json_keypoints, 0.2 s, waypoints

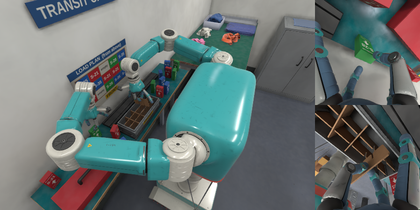R 393 -41 124, -17 0 -99, -1 -100 0, 0, tips 0 -6 122, 80 0 120, 0 5 122, -77 0 121. L 520 224 106, 4 23 -97, -99 15 0, 33, tips 0 23 124, 96 0 108, 0 -23 123, -90 0 114. Base. Camera -2 472 744, 33 -60 -73, -88 -47 -2
{"right": {"points": [412.8, -40.7, 242.0, 392.7, -30.7, 123.7, 392.5, -50.7, 123.7], "thumb": [0.0, -6.2, 122.4], "index": [80.4, 0.0, 120.0], "middle": [0.0, 4.5, 122.5], "ring": [-76.8, 0.0, 121.4]}, "left": {"points": [515.0, 196.6, 222.5, 493.2, 228.3, 105.8, 545.9, 220.2, 105.9], "thumb": [0.0, 23.4, 123.5], "index": [96.1, 0.0, 108.3], "middle": [0.0, -23.4, 123.3], "ring": [-89.9, 0.0, 113.9]}, "base": [0.0, 0.0, 0.000]}

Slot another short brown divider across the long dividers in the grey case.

{"right": {"points": [413.0, -41.2, 242.5, 392.9, -31.0, 124.2, 392.8, -51.0, 124.2], "thumb": [0.0, 5.6, 114.9], "index": [77.4, 0.0, 120.9], "middle": [0.0, -12.7, 110.4], "ring": [-76.0, 0.0, 121.8]}, "left": {"points": [515.1, 196.2, 223.0, 493.2, 228.8, 106.5, 545.8, 220.2, 106.4], "thumb": [0.0, 23.5, 123.5], "index": [95.5, 0.0, 108.5], "middle": [0.0, -23.5, 123.3], "ring": [-93.9, 0.0, 110.3]}, "base": [0.2, 0.1, -0.001]}
